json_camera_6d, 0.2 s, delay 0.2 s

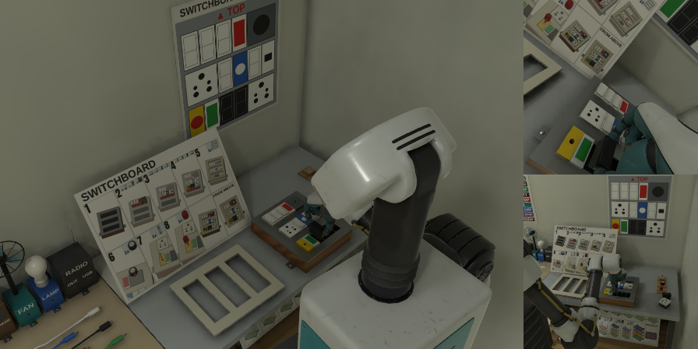R 148 135 1365, -1 78 62, -68 -46 57, 25, tips 15 20 124, 15 74 125, 7 45 62, -10 43 56, -22 41 51. Base. Camera 1051, 0 -78 -63
{"arm": {"position": [0.148, 0.135, 1.365], "rotation": [-0.734, 0.421, -0.533, -0.679, -0.461, 0.571], "gripper": 0.025, "thumb": [0.015, 0.020, 0.124], "index": [0.015, 0.074, 0.125], "middle": [0.007, 0.045, 0.062], "ring": [-0.010, 0.043, 0.056], "little": [-0.022, 0.041, 0.051]}, "base": [0.000, 0.000, 0.000]}

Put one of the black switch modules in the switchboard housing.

{"arm": {"position": [0.146, 0.143, 1.370], "rotation": [-0.734, 0.421, -0.532, -0.679, -0.461, 0.572], "gripper": 0.010, "thumb": [0.017, 0.042, 0.119], "index": [0.017, 0.053, 0.120], "middle": [0.007, 0.045, 0.062], "ring": [-0.010, 0.043, 0.056], "little": [-0.022, 0.042, 0.051]}, "base": [0.000, 0.000, 0.000]}
